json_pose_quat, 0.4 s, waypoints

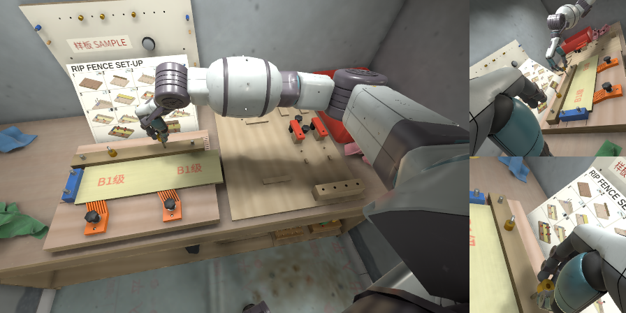R 676 -25 139, 0 0 -100, 89 46 0, 13, tips 22 40 153, 34 74 155, 9 74 154. L 636 511 241, 9 -33 -94, -22 91 -35, 119, tips 21 14 152, 30 -130 154, 6 -130 154. Base. Head -27 54. Camera 144 -34 653, 53 -27 -81, -46 -89 0
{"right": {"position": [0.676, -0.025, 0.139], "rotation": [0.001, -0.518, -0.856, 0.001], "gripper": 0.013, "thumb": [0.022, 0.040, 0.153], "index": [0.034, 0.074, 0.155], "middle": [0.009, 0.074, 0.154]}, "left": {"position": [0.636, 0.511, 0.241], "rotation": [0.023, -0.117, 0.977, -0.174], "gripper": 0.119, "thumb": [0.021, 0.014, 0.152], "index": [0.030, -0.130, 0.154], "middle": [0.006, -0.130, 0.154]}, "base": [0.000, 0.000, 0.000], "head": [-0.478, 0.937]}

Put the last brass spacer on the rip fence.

{"right": {"position": [0.677, -0.025, 0.129], "rotation": [0.005, -0.518, -0.856, -0.003], "gripper": 0.000, "thumb": [0.023, 0.050, 0.151], "index": [0.033, 0.068, 0.153], "middle": [0.009, 0.070, 0.153]}, "head": [-0.477, 0.937]}
